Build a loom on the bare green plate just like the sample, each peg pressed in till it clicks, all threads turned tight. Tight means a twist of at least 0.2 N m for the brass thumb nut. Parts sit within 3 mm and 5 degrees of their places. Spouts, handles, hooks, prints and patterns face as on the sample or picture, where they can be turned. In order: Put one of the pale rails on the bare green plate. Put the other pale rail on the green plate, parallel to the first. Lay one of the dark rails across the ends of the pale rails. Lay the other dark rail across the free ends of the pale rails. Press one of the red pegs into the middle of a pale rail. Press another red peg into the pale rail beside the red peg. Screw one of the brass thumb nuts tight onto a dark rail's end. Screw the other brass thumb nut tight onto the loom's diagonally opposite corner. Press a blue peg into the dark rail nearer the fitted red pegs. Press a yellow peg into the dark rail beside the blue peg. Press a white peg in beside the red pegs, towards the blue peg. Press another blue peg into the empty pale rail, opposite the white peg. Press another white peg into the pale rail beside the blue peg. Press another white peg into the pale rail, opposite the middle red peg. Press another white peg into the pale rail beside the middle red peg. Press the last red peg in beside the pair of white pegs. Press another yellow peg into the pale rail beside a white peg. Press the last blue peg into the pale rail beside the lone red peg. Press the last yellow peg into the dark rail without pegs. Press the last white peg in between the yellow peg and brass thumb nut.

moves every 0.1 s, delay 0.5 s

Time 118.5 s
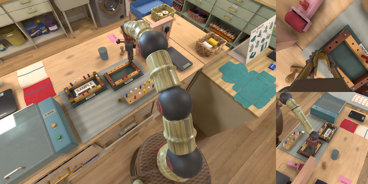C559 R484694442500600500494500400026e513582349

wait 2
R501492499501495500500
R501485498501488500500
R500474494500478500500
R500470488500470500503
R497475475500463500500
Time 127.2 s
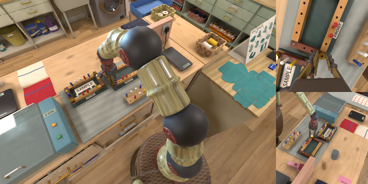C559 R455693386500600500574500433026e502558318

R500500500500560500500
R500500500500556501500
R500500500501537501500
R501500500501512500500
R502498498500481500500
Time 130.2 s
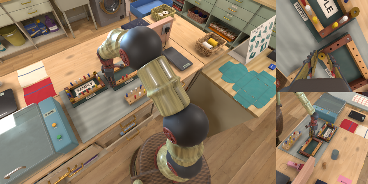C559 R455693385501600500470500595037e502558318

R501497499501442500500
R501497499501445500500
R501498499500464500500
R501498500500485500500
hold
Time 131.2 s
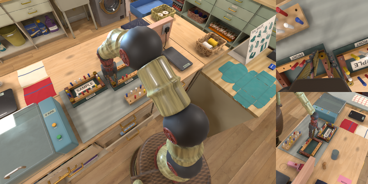C559 R455693385501600500404501471027e502557317

R501498499500558501500
R501498499500559500500
R501498499500559500500
R501498499500559501500
R501498500500559501500
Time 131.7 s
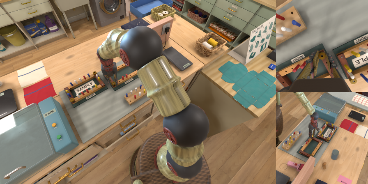C559 R455693385500600500401500510026e502557317

R501498500500559500500
R500498500500559500500
R500498499500559500500
R501498499500559501500
R501498499500558501500
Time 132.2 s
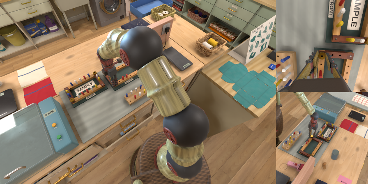C559 R455693385500600500449500586026e502557317

R501498500500558500500
R501498500500559500500
R501498500500559500500
R501498499500559500500
R501498499500559500500
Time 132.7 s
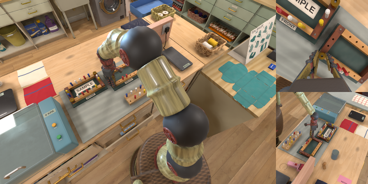C559 R455693385500600500547500588026e502557317

R501498499500559500500
R501498500500559500500
R501498500500559500500
R501498500500559500500
R501498500500559500500
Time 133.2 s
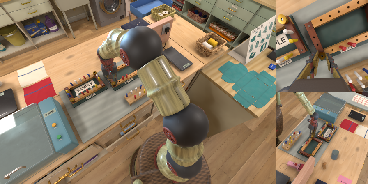C559 R455693385500600499600500505026e502558318

R501498499500559500500
R501498499500559500500
R501498499500558500500
R501498500500558500511
R501498500500559500500
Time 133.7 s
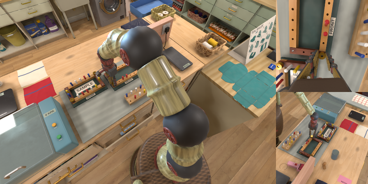C559 R455693385500600500556500417026e502557318

R501498500500556500500
R501498500500536500500
R501498499500511500500
R501499499500480500500
R501499498500456500500
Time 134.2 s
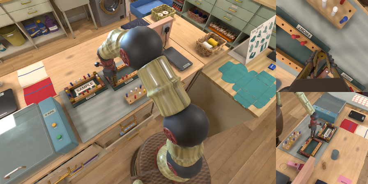C559 R455693385500600500458500409026e502557318

R501498499500443500500
R501498499500441500500
R501498499500441501500
R502498499500441501500
R502498499500441500500
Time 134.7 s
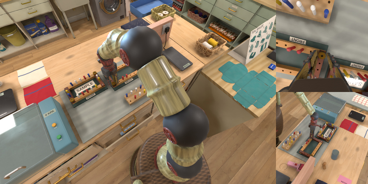C559 R455693385500600500456500410037e502558317

R502498499501442500500
R501499499500442500500
R501498499500441500500
R501498500500441500500
R501498499500441500500
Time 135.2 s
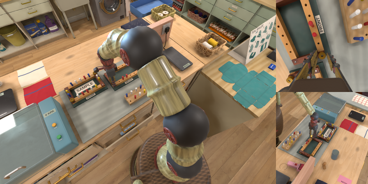C559 R455693385500600500554500416037e502557318

R502498499500441500500
R501498499501441500500
R501498499501442500500
R501499499500442500500
R501498500500441500500
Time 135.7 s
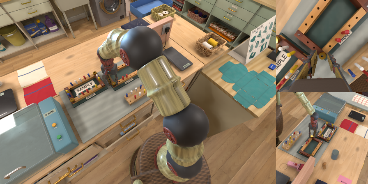C559 R455693385500600499600500503037e502558318

R501498500500441500500
R501498499500441500500
R502498499500441500500
R502498499500441500500
R501498499500442500500
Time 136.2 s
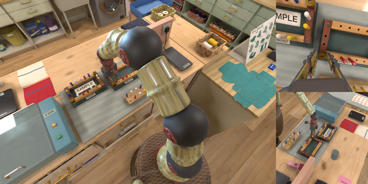C559 R455693385500600500549500587037e502558318

R501499499500442500500
R501499499501441501500
R501498499500441501500
R501497499500441500481
R501498500501441500500
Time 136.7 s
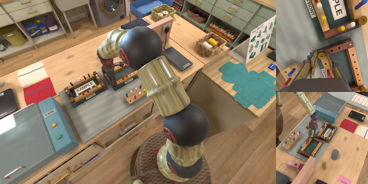C559 R455693385501600500451501587037e502558318

R501499499501445500500
R502498499500464500500
hold
hold
hold
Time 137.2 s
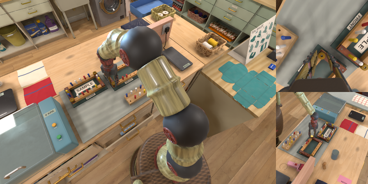C559 R455693385500600500400500502037e502558317

hold
hold
R501499499500523500500
R501499499500545500490
R501499499500558500500
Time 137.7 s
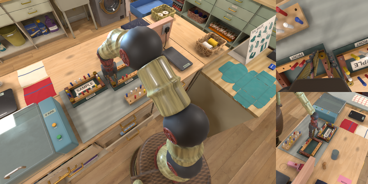C559 R455693385500600500404500471026e502557317

R501499499500558500500
R501499499500559500500
R501499499500559500500
R501499499500559500500
R501499499500559500500
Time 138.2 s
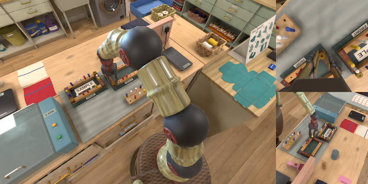C559 R455693385500600500402500521026e502558317

R501499499500559500500
R500499499500559500500
R500499499500559501500
R500499499500559501500
R500499499500558501500
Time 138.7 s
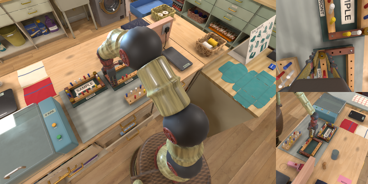C559 R455693385501600500467500594026e502558318

R500499499500558500500
R500499500500559500500
R500499500500559501500
R500499500500559501500
R500499500500559501500
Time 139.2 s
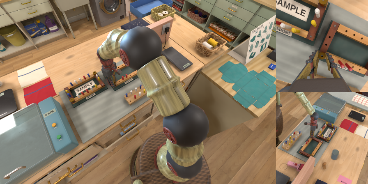C559 R455693385501600500564500577026e502558318

R500499500500559501500
R500499500500559500500
R500499500500559500500
R500499500500559500500
R501499500500559500500
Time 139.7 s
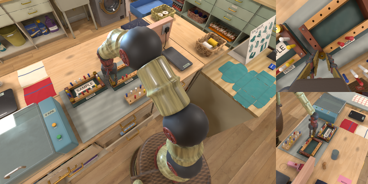C559 R455693386500600499599500485026e502558318

R501499500500559500500
R501499500500559500500
R501499500500558500511
R501499500500558500500
R501499500500555500500
